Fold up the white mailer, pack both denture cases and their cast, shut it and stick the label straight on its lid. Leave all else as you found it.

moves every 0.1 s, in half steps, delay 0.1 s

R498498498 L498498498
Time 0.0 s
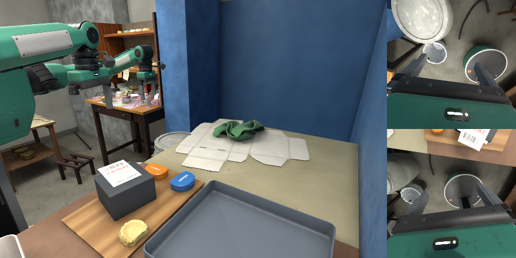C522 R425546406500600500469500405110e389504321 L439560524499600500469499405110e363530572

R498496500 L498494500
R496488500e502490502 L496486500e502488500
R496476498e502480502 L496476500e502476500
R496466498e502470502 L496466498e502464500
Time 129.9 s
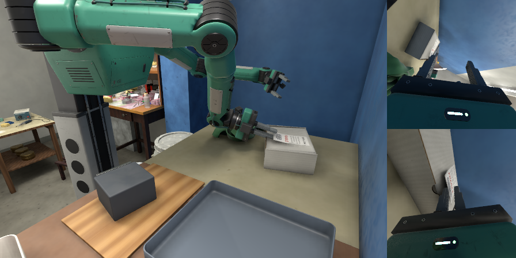C522 R572576425592526470525404492013e511490381 L604549497512516402531406488070e507529571

R469490507502502500500
R475486505511504509500
R488476501520506518500
R494472499524506523500
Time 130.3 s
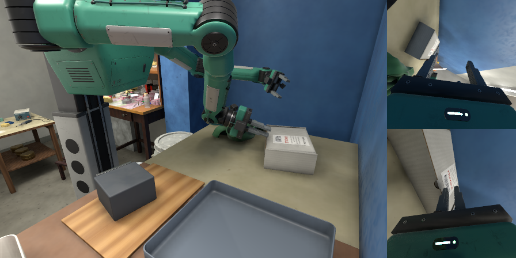C522 R567573427590532470529405486013e511487377 L604549497512516402531406488070e507529571

R500472498528508525500
R527474491537514534500
R556478482546520545500e488488424
R581490474549526547500
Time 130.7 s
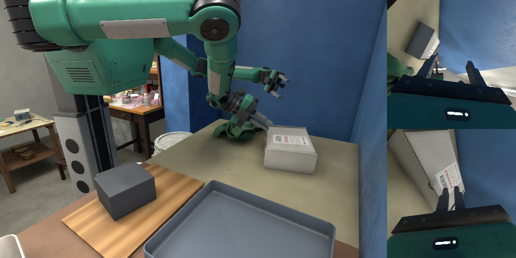C522 R573568425573563475550425457013e509482364 L604549497512516402531406488070e507529571

R589508471546528545500
R587530473530518537500
R575546478515506528500
R544546484507500515500
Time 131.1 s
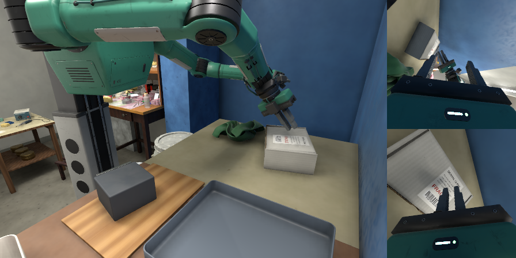C522 R589572419551584483558451435013e509489362 L604549497512516402531406488070e507529571

R513534493
R498522498
R496512498500500500500
R496498498
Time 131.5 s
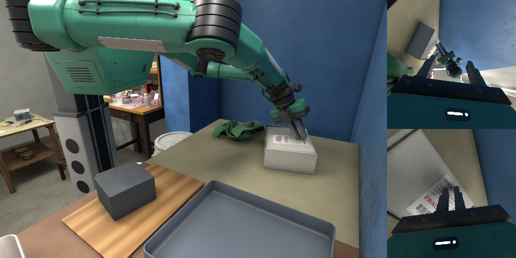C522 R593578418548586485560455434012e509492364 L604549497512516402531406488070e507529571

R490484499
R463480508
R438486516
R452504513
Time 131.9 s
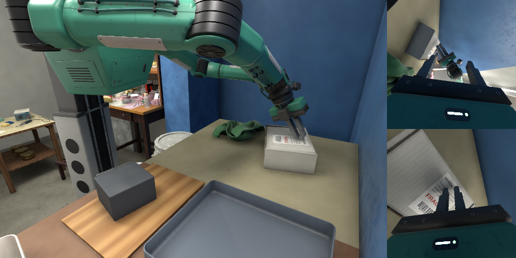C522 R589575420547587485560456434013e508489361 L604549497512516402531406488070e507529571

R479520504
R496524500
R498514498
R498494500
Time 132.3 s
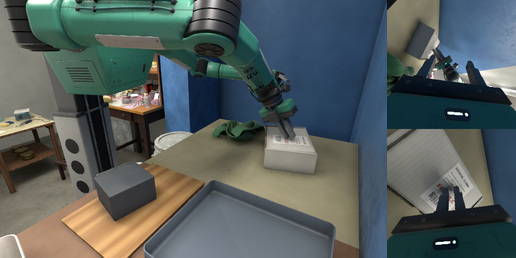C522 R585578421547587485560455434012e508490361 L604549497512516402531406488070e507529571

R492480501
R463478510
R436486515
R449506511
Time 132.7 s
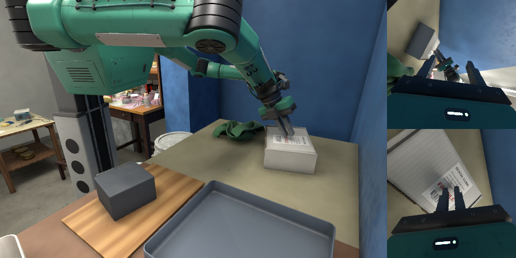C522 R580576423547587485560456434013e508487359 L604549497512516402531406488070e507529571

R481520504
R498524502
R500514500
R498494498
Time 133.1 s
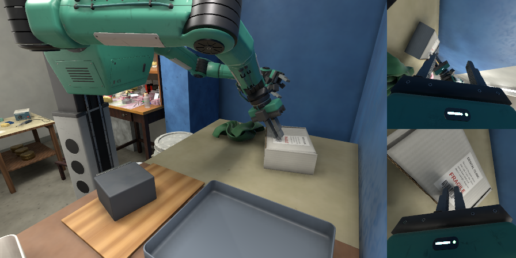C522 R576578424547587484560455434012e508489360 L604549497512516402531406488070e507529571

R496474498500500500540
R486446501500500500540
R473426505500500500540e497462486 Le507502495
R463416510500500500527
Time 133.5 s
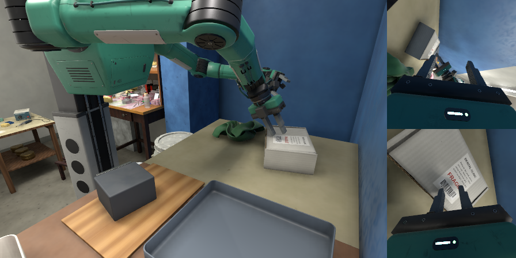C522 R574571424547587485560455434054e508483357 L604549497512516402531406488070e507529571

R457412508
R457418485
R459436466
R475464469
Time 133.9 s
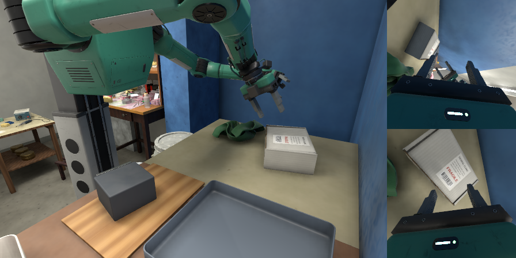C522 R566554424547587485560455434070e505472350 L604549497512516402531406488070e507529571

hold
hold
hold
hold
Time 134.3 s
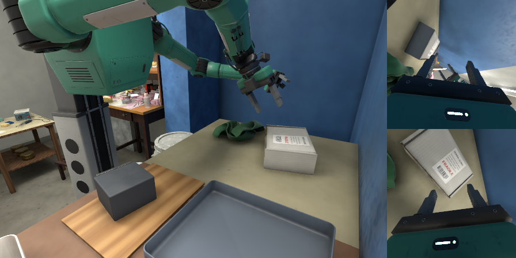C522 R564551422547587485560456434070e504471349 L604549497512516402531406488070e507529571

hold
R494496497
hold
hold
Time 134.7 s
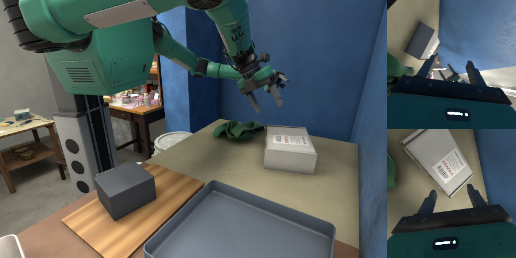C522 R563551421547587485560456434070e504471349 L604549497512516402531406488070e507529571

R498498498
hold
hold
hold
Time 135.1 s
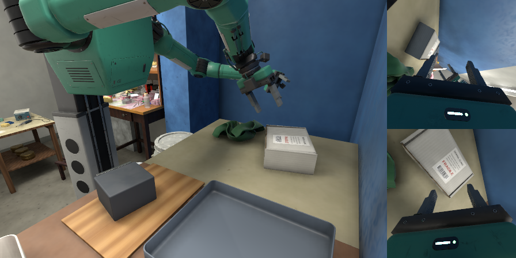C522 R564551421547587485560456434070e504471349 L604549497512516402531406488070e507529571

hold
hold
hold
hold
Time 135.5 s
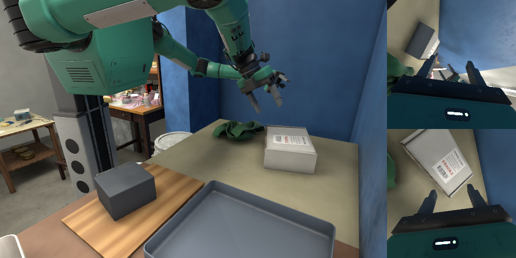C522 R564551421547587485560456434070e504471349 L604549497512516402531406488070e507529571

done
